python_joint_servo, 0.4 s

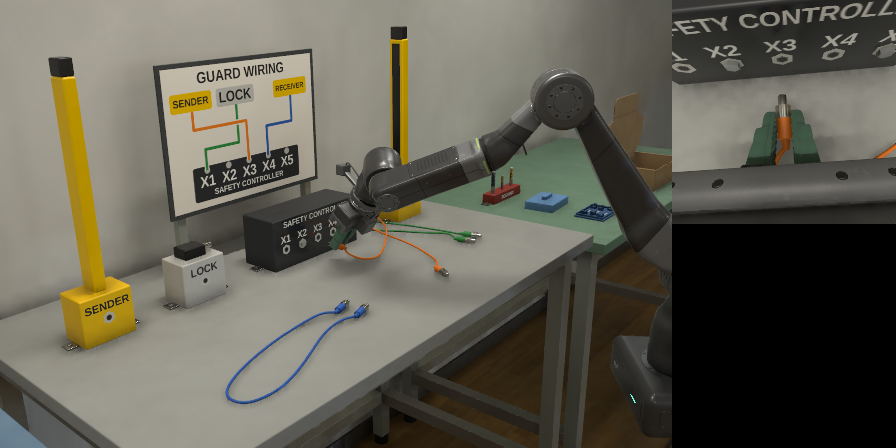R joints 3 45 66 -29 41 50, 760 -163 48, 47 -34 -81, -58 -81 0, 13. Torso joints 311. Base. Camera 571 1284 569, 13 -94 -31, -99 -12 -3
arm.servo_j([0.051, 0.784, 1.160, -0.498, 0.720, 0.867])
arm.gripper.move(0.013)
torso.move(0.311)
base.move(0.000, 0.000, 0.000)

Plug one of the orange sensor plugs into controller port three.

arm.servo_j([0.072, 0.820, 1.070, -0.458, 0.759, 0.804])
arm.gripper.move(0.000)
